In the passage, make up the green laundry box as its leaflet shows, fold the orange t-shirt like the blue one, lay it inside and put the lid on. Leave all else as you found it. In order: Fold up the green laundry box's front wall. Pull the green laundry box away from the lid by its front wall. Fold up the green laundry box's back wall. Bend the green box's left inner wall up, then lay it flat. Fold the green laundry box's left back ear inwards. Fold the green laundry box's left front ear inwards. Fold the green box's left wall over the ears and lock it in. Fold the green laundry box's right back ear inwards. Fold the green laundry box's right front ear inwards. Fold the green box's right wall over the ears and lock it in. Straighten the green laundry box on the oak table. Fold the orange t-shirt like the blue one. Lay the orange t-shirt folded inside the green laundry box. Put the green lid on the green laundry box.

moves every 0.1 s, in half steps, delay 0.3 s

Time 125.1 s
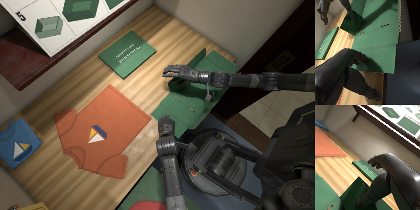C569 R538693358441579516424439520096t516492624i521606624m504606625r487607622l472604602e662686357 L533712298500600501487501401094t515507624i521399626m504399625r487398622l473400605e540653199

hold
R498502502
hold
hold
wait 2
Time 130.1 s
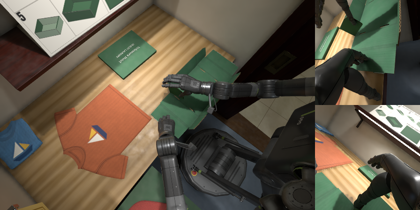C569 R537688341441579516424439520096t515488623i521606624m504606625r487607622l472604602e658689348 L533712298500600501487501401094t515507624i521399626m504399625r487398622l473400605e540653199

R526478451e504510477
R536490447e516514473
R544498446e525516467
R543498444e528516463
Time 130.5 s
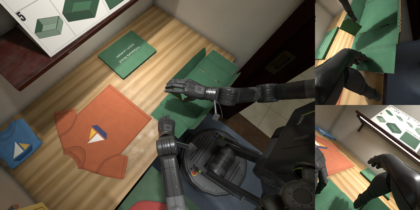C569 R540682332441579516424438520096t515488623i521606624m504606625r487607622l472604602e656691343 L533712298500600501487501401094t515507624i521399626m504399625r487398622l473400605e540653199

R543498444e528516461
R543500444e527514459
R543500444e527514459
R541498444e527510459
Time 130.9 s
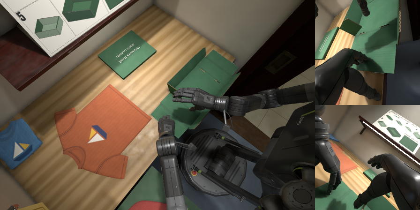C569 R549681320440579516424438520096t515488623i521606624m504606625r487607622l472604602e661693337 L533712298500600501487501401094t515507624i521399626m504399625r487398622l473400605e540653199

R541498444e527510459
R540502449
R527524467
R510544488
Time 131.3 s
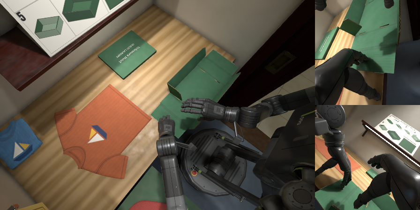C569 R557681309440579516424438520096t515488623i521606624m504606625r487607622l472604602e666696329 L533712298500600501487501401094t515507624i521399626m504398626r487398622l473400605e540653199

R500560500
R498558502
R499540504 Lm500504501
hold
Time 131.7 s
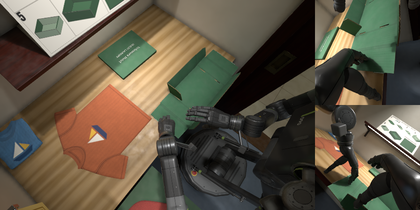C569 R562687303441579516424438520096t515488623i521606624m504606625r487607622l472604602e672697323 L533712298499600501487501401094t515507624i521399626m504398626r487398622l473400605e540653199

hold
hold
hold
Lm499504501
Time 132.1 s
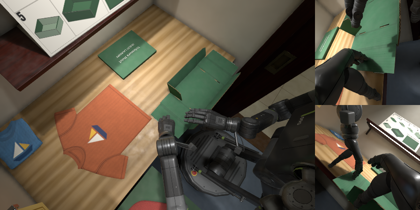C569 R562693303441579516424438520096t515488623i521606624m504606625r487607622l472604602e676697323 L533712298499600501487501401094t515507624i521399626m504399625r487398622l473400605e540653199

R499498504
hold
hold
hold
L500514498
hold
hold
L499514496m500504502
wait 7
Lm499504502
R495500505
R488502510
R481504517e484498515
R477506520e483498517
R477506522e483498517
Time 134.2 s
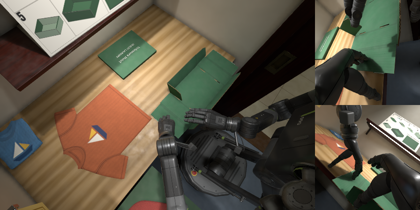C569 R562693303441579516424439520096t515488623i521606624m504606625r487607622l472604602e676697324 L533712298499600501487501401094t515507624i521399626m504399625r487398622l473400605e540653199

R474502525
R470502529 Lm500504502
R467500534
R472500537
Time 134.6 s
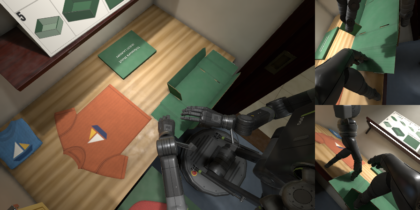C569 R558694306441579516424438520096t515488623i521606624m504606625r487607622l472604602e672697327 L533712298499600501487501401094t515507624i521399626m504399625r487398622l473400605e540653199

R476500541
R481500546
R488500551t498501500
R495500554
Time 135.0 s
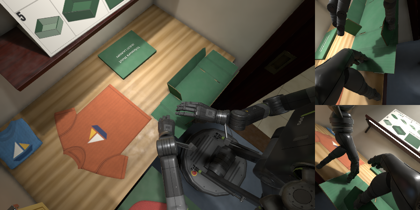C569 R552694312441579516424439520096t516487622i521606624m504606625r487607622l472604602e668696330 L533712298499600501487501401094t515507624i521399626m504399625r487398622l473400605e540653199

R503500554t498501500e509490543
R511500551e517490542
R518500548t498499499e523490539
R525500540t498497499
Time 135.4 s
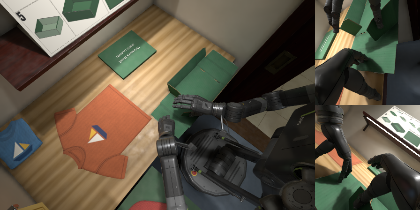C569 R550694321441579516424439520096t516487622i521606624m504606625r487607622l472604602e667695336 L533712298499600501487501401094t515507624i521399626m504399626r487398622l473400605e540653199

R534500535t498496498 Lm499504501
R543502527t498498499
R544500521
R543500513t499500499
